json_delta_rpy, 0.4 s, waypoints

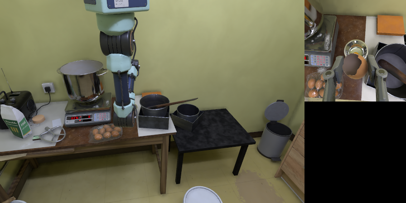R 326 -232 1104, 63 -27 -73, -40 -92 0, 44. Base. Camera -655 363 1634, 66 -54 -52, -63 -78 0

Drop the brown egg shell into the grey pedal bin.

{"arm": {"position": {"x": -0.6, "y": -0.8, "z": 0.0}, "grip": 0.39}, "base": {"forward": -58.1, "left": -100.3, "turn_left": -5.1}}
